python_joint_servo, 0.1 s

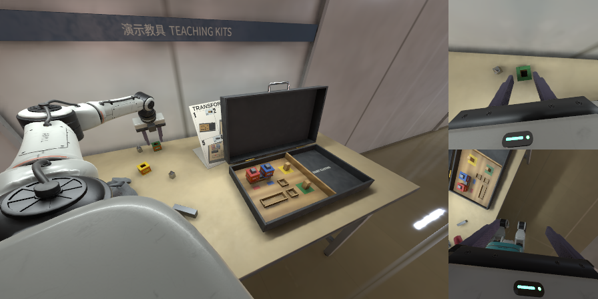R joints 154 11 -129 65 -28 104 -141, 426 -111 1235, 0 0 -100, 0 -100 0, 128. L joints 73 96 -82 64 77 -68 54, 296 827 866, 6 39 -92, 99 -15 0, 55. Torso joints 309. Base. Head 49 36. Camera 128 66 1295, 54 61 -58, 75 -66 0
right.servo_j([2.683, 0.191, -2.249, 1.133, -0.484, 1.814, -2.459])
right.gripper.move(0.128)
left.servo_j([1.281, 1.674, -1.438, 1.114, 1.345, -1.191, 0.944])
left.gripper.move(0.055)
torso.move(0.309)
base.move(0.000, 0.000, 0.000)
head.move(0.852, 0.620)

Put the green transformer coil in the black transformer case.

left.servo_j([1.254, 1.639, -1.470, 1.060, 1.375, -1.134, 0.935])
